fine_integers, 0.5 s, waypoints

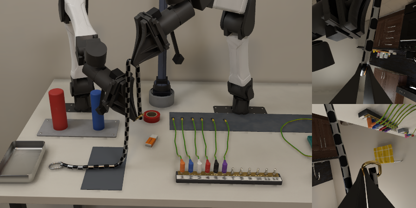R 399 -79 164, 50 76 -41, -84 54 -1, 4. L 401 -68 335, 43 -78 -45, 87 49 0, 10. Camera 1322 -1 710, -88 -1 -48, -2 100 1
39946,-7933,16410,-9845,18015,6235,380,40147,-6827,33458,10643,18147,-6591,1004

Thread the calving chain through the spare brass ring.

40006,-7979,16487,-9838,17999,6238,0,40028,-6722,30551,10667,18119,-6623,3
